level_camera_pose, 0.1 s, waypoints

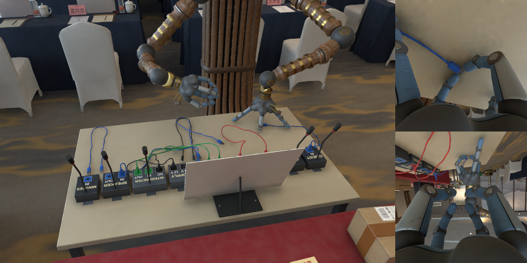R 77 741 1282, 90 42 7, 27 -70 65, 38, tips 0 -29 179, 29 0 179, 0 28 179, -29 0 179. L 347 965 1353, 0 100 0, -22 0 -97, 23, tips 0 21 162, 146 0 157, 0 -22 162, -145 0 159. Base. Camera 965, 0 60 80, 100 0 0
R519685570590542507527430565038t500500500i500500500m500500500r500500500 L587741588500600500478500403023t500500500i500500500m500500500r500500500 B500500500

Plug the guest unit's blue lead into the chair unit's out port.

R520685570590543507529430565039t500499500m500501500r499500500 L587741588500600500479500402019t500497501i501500499m500503501r499500499
